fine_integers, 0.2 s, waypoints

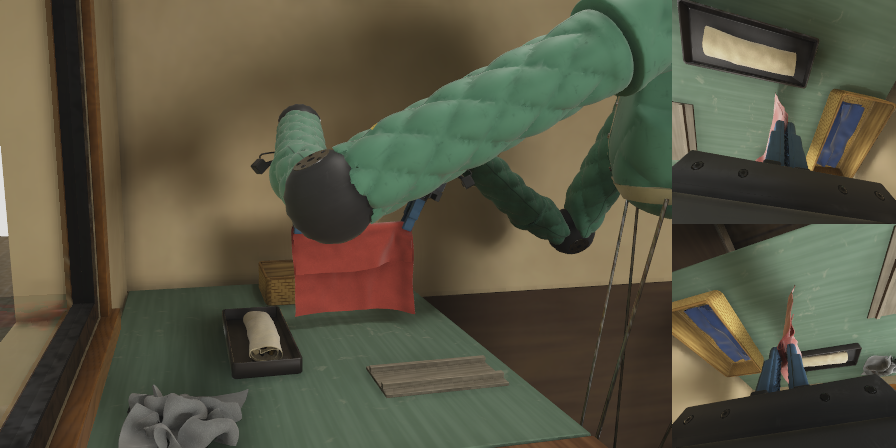R 573 -73 220, 34 15 -93, -59 81 -9, 11. L 761 71 220, 6 -7 -100, 60 -79 9, 2. Base. Camera 141 1219 467, 41 -89 -18, -91 -42 1
57316,-7297,21958,-8752,26141,484,1052,76056,7115,22031,28949,9738,441,249,0,0,0

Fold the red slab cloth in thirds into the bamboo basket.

58475,-8499,23339,-8778,25844,464,900,77045,6123,23478,28808,9889,471,363,-6,-3,-4
